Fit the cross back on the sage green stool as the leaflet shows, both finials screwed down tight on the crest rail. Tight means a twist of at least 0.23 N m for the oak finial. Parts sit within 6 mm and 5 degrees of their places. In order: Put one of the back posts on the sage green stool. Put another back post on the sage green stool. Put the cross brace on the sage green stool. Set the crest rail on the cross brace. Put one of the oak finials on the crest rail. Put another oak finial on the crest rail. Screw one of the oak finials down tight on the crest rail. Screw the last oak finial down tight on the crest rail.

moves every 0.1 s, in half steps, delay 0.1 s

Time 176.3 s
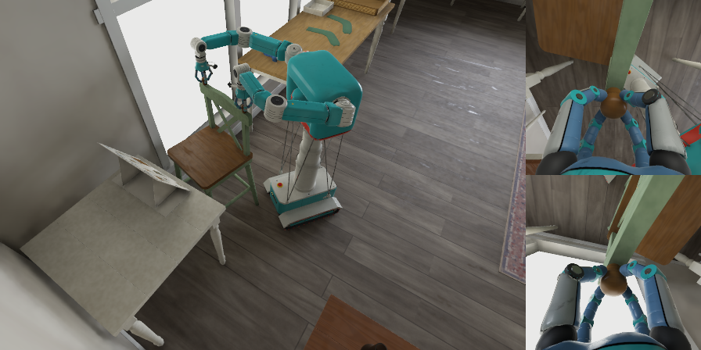C552 R412762631500600500405500469028t500479621i521500622m500521622r479500622e473717671 L475762567501600499489501599028t500521622i521500622m500479622r479500622e514715507

R502492501499608502500e500492502 L502494501500608500500
R503492503500610502500e500490500 L502494501500608500500
R504492501500608502500e500492500 L502494501502608500500
R504492499500608500500 L502494500502608501500
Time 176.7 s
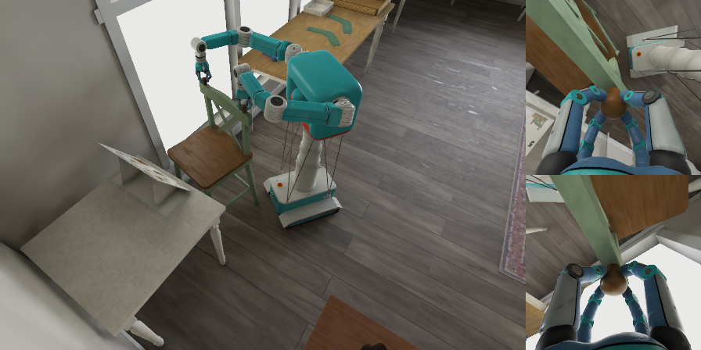C552 R412762631499600500419499558029t500479621i521500622m500521622r479500622e473716671 L475762567501600499573500568028t500521622i521500622m500479622r479500622e514716507

R502492501498608500500 L502494501500608502500
R502494501500608502500 L504494501500610500500
R504494501500610502500 L504494501500610500500
R504494501500610500500 L502494500500608500500
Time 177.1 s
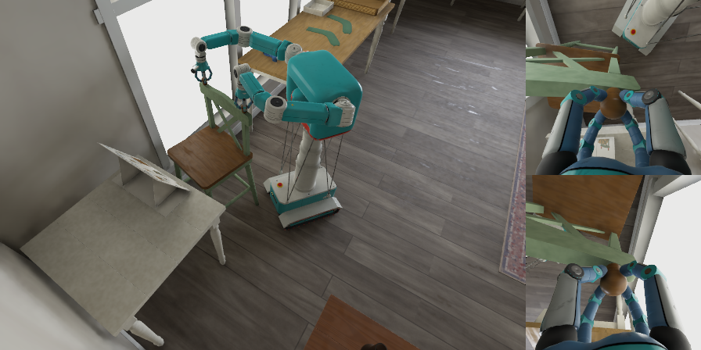C552 R412762631499600500487500599029t500479621i521500622m500521622r479500622e473716671 L475762567501600499600499492028t500521622i521500622m500479622r479500622e514717507

R502494501500608500500e502492500 L502494500500608500500
R502494500500600500500 L504494501502600500500
R504492499500564500500 L504494501502562500500
L502494501500522500500
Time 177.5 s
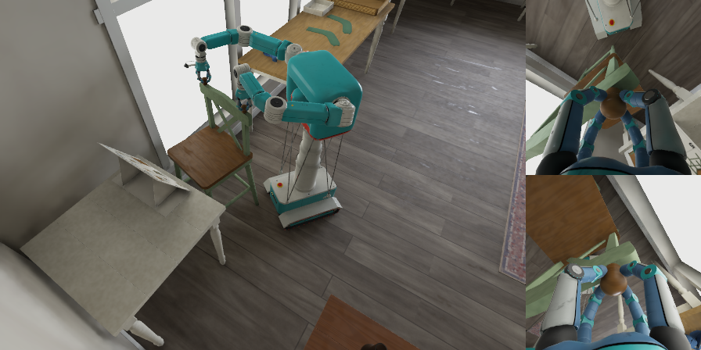C552 R412762631499600499559501581028t500479621i521500622m500521622r479500622e473715671 L475762567501600500567499426028t500521622i521500622m500479622r479500622e514717506

L502494501
hold
R502494501
hold
hold
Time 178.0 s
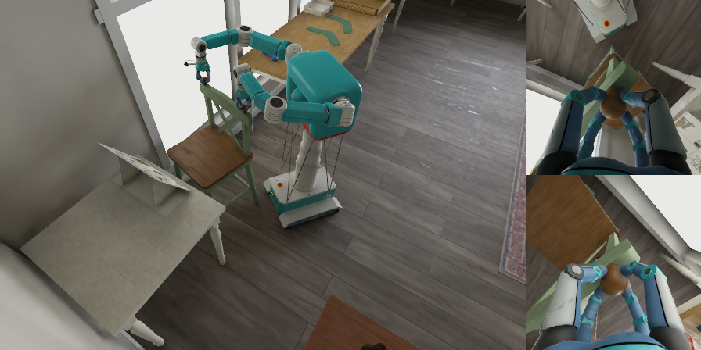C552 R412762631499600499562501579028t500479621i521500622m500521622r479500622e473715671 L475762567501600500564499423028t500521622i521500622m500479622r479500622e514717507

L504492501
Lt500475484i465501475m500535474r534501475
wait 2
Rt500513494i481500490m499479489r520500490 Lt500486493i480501490m500520489r520501490
Rt500501500i499500500m500499500r501500500 Lt500499500i499500500m500501500r501500500
Rt500499500i501500500m500501500r499500500 Lt500501500i501500500m500499500r499500500
R502494501502494500500t500498500i502500500m500502500r498500500 L502494500500492500500t500503500i502500500m500498500r498500500
R502496501502458500500t500497499i503500499m500503499r497500499 L502494500500456500500t500503499i503500499m500497499r497500499
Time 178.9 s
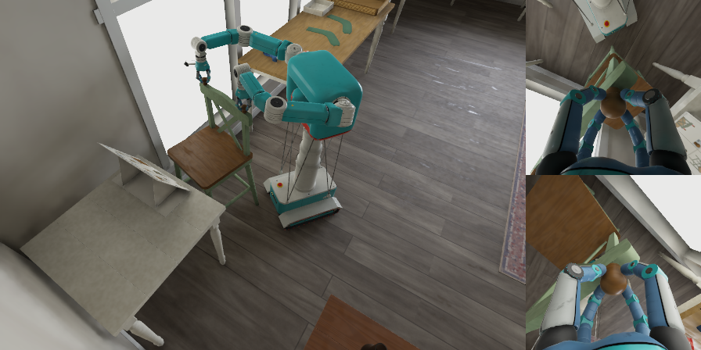C552 R412761631499600499560501580034t500477622i523500622m500524623r476500623e473715671 L475762567501600500566499425033t500523623i523500623m500477623r477500623e514717507

R502496500500418500500t500495500i506500500m500506500r495500500 L502496500500418500500t500506500i506500500m500494500r494500500
R502498500500400500500t500494501m500506500r494500500 L502498501498400500500i506500500m500493500
R502498500500398500500i505500501 L502498501498396500500t500505501i505500501m500495501r495500501e499508502
R502498501500398500500r497500501 L502498501500396500500
